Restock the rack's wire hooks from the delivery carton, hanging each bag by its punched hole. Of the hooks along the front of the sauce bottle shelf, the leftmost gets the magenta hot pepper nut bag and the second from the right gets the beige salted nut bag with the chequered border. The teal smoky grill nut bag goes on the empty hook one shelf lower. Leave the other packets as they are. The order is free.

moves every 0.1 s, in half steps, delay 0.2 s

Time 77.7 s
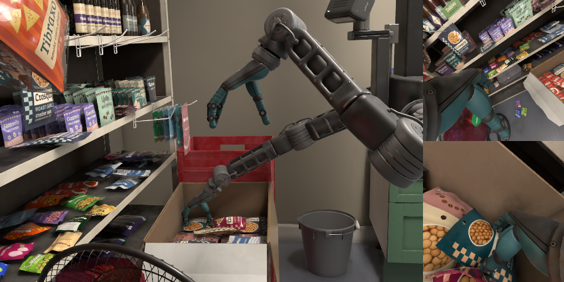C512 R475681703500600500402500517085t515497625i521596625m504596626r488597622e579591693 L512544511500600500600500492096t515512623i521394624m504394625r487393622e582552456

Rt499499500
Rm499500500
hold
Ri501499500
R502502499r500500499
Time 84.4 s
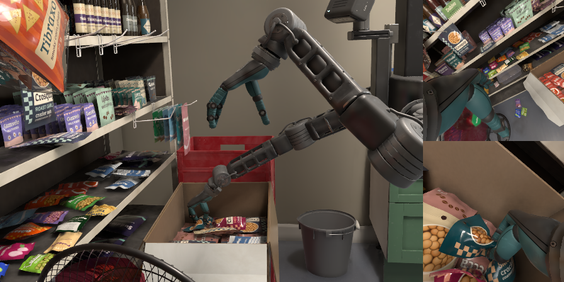C512 R475681703500600500402500517005t516524624i518542623m505545625r487548622e579591693 L512544511500600500600500492096t515512623i521394624m504394625r487393622e582552456

hold
hold
hold
hold
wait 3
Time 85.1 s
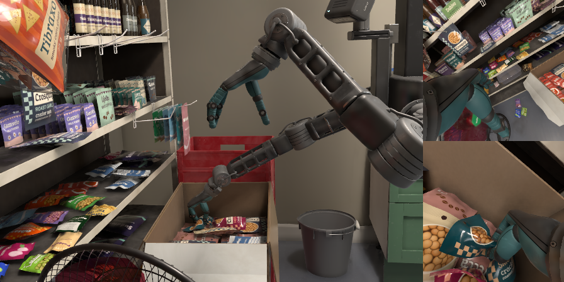C512 R476681703500600500402500517004t515524623i518542623m505545624r487548622e579591693 L512544511500600500600500492096t515512623i521394624m504394625r487393622e582552456

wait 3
R506484499
R512462497
R516438500
R519422501
R518408499498500501500
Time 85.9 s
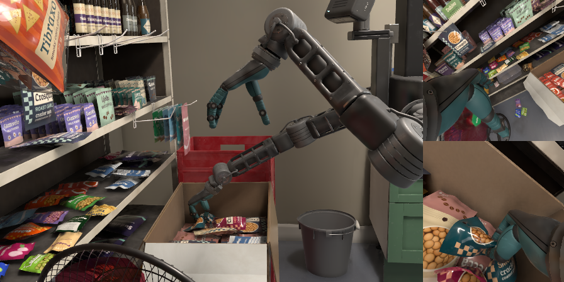C512 R477675702500600500401500517003t515525623i518543623m505544624r487548622e583586700 L512544511500600500600500492096t515512623i521394624m504394625r487393622e582552456

R522402494497502502500
R531404489492510507500
R539412484485516511500
R543426482480522514500
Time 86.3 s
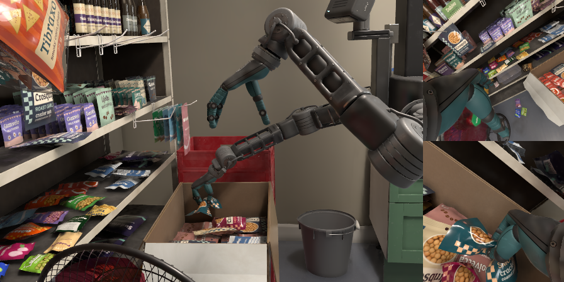C512 R482655702498600499402498519003t515525623i518543623m505544624r487548622e593577712 L512544511500600500600500492096t515512623i521394624m504394625r487393622e582552456

R540436481479524516500
R539442480479524516500
R539442480479524516500
R541444479479526516500
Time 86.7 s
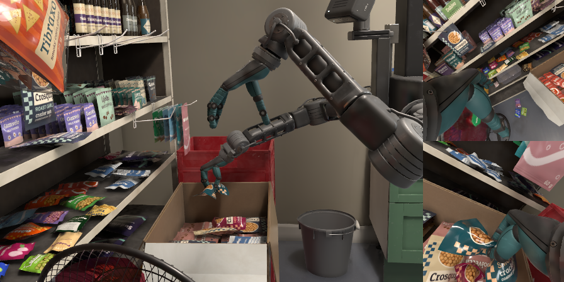C512 R490640697485598487407491535003t515526623i518543623m505544624r487548622e606572721 L512544511500600500600500492096t515512623i521394624m504394625r487393622e582552456

R541442479479526516500
R538442478479524516500
R534440476480524518500
R523436468479526519500
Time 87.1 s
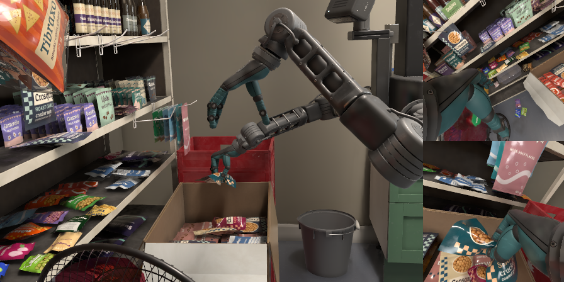C512 R498627692470592477417486554003t515526623i518543623m505544624r487548622e617568725 L512544511500600500600500492096t515512623i521394624m504394625r487393622e582552456

R511430459478526517500
R496426449479524516500
R486420444481524515500
R481418439479524516500
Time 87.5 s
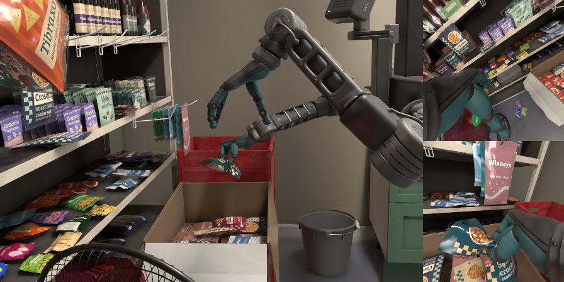C512 R502612684452583470431485570003t514526623i518543623m505544624r487548622e620566726 L512544511500600500600500492096t515512623i521394624m504394625r487393622e582552456

R481420439480524518500
R481422439482524517500e443504482
R482424441481522515500
R482428446483522514500
